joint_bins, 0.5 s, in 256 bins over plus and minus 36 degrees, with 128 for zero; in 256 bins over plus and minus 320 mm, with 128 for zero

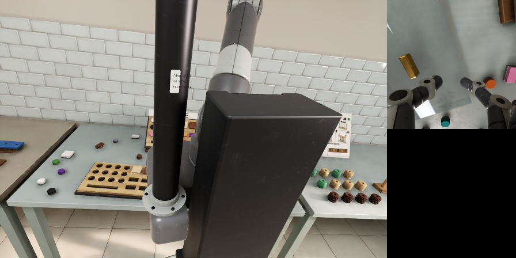R joints 26 40 -1 136 12 1 -5, 382 -159 71, 5 -3 -100, 84 -54 5, 33, tips 0 -29 175, 30 125 157, 0 27 178, -30 124 157. Torso joints 880. Base. Camera -347 206 689, 84 -27 -48, -24 -96 11

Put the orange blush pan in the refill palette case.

208 131 132 111 98 144 96 56 128 128 128 128 128 128 128 128 128 128 128 128 128 128 128 128
